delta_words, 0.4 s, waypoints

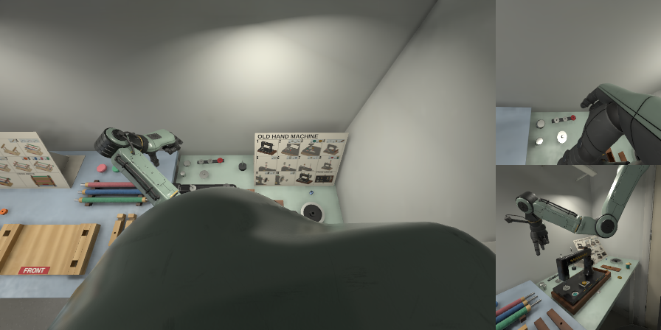R -332 707 432, 1 100 0, 60 0 80, 78, tips 20 -9 148, 20 124 149, 8 53 89, -13 48 79. Base. Camera 982, 0 88 47, 100 0 0

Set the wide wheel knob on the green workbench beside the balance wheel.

R down 84 away 33 cw 1 tipright 1 close 24t500518501i499485501m500500500r500500500 B500500500
